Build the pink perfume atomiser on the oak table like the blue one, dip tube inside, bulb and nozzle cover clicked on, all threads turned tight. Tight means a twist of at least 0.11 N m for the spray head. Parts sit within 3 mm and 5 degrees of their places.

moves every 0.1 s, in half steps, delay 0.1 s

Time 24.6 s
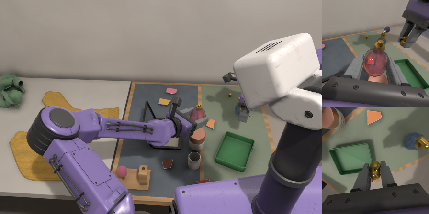C544 R571690436500600501536499593027e624599383 L532688437567533566570500428055e440622359

R441420422498404499500
R432420432498404499500
R417422452500404500500
R406428477500404500500e452492503
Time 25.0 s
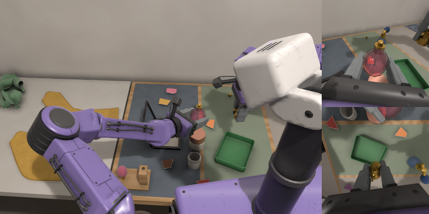C544 R561677424500600501482499598027e626594377 L532688437567533566570500428055e440622359

R397438508500408500500
R395450535500412500500
R397466554500422500500
R405484560502432501500
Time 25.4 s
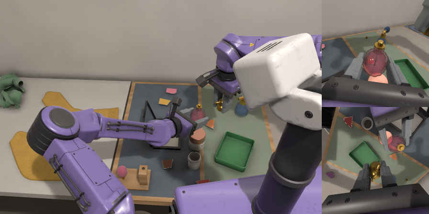C544 R545667425500600501435500576027e616594379 L532688437567533566570500429055e440622359

R421506553502448501500
R440524541502462501500
R465530525502478501500
R483528514
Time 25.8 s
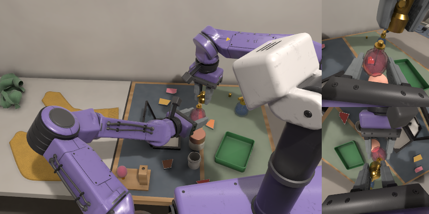C544 R533667433500600500417500556027e602601386 L532688437567533566570500429055e440622359

hold
hold
hold
R501500498
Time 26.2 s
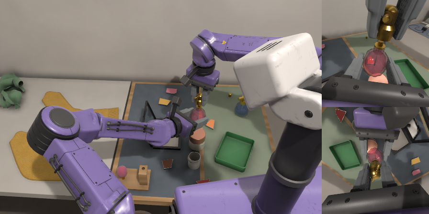C544 R531670435499600501414499552027e600603387 L532688437567533566570500428055e440622359

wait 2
R500506500
R500514500
R500518500
R500518500
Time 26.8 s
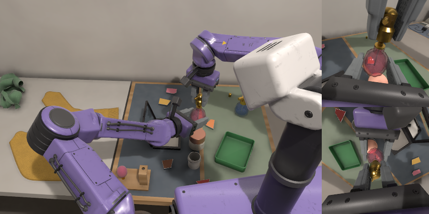C544 R531671435499600501415499552027e600604388 L532688437567533566570500429055e440622359

R500514500
R500512500
R500510500
hold
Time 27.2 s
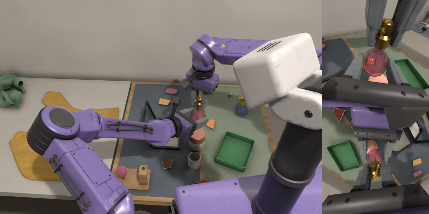C544 R531674435499600501414499552027e600604388 L532688437567533566570500429055e440622359

R501506498
R501504498
R501504498
R500504500
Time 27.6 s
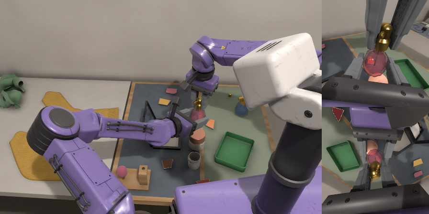C544 R531675435499600501415499552027e600605389 L532688437567533566570500428055e440622359

R500502500
hold
hold
R501504498
R501508498
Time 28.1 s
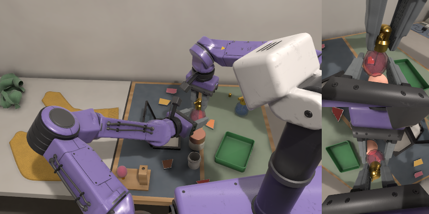C544 R531676435499600501415499552027e600605389 L532688437567533566570500428055e440622359

R500510500e496500499
R500508500498506499500
R500506500500532500500
R500504500500564500500
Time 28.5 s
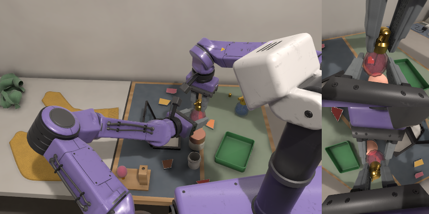C544 R531677435499600501415499552027e600605389 L532689437567534566570500428055e440622359

R500504500500602500500
R500504500500628500500e483486486
R500504500500644500500
R500502500500650500500
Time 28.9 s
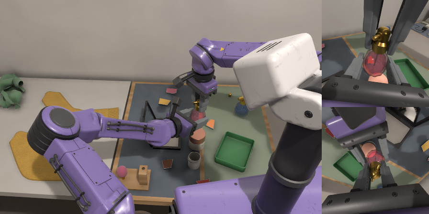C544 R531677435499600501448499586027e598604388 L532689437567534566570500429055e441622359

R500502500500654500500e477484480
R500504500500654500500
R500504500500654500500
R500504500500654500500e473486479
